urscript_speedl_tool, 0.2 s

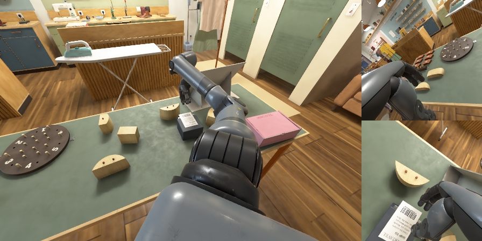R 29 473 662, 17 79 -59, -21 62 76, 42, tips 17 18 124, 26 76 125, 6 76 124, -15 77 121. L -531 346 -51, -17 98 12, 80 21 -57, 67, tips 17 -5 123, 27 -89 125, 6 -88 124, -16 -89 121. Base. Head -66 43. Camera 629, 0 68 73, 100 0 0

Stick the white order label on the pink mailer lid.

speedl(in_tool([0.004, 0.068, 0.101, 0.27, 0.02, 0.04]), a=5) # right
rq_move(145) # right
set_thumb([0.000, 0.000, 0.000]) # right
set_index([0.000, 0.000, 0.000]) # right
set_middle([0.000, 0.000, 0.000]) # right
set_ring([0.000, 0.000, 0.000]) # right
speedl(in_tool([0.000, 0.000, 0.000, 0.00, 0.00, 0.00]), a=5) # left
rq_move(76) # left
set_thumb([0.000, 0.000, 0.000]) # left
set_index([0.000, 0.000, 0.000]) # left
set_middle([0.000, 0.000, 0.000]) # left
set_ring([0.000, 0.000, 0.000]) # left
set_base([0.000, 0.000, 0.00])
set_head([0.00, 0.00])
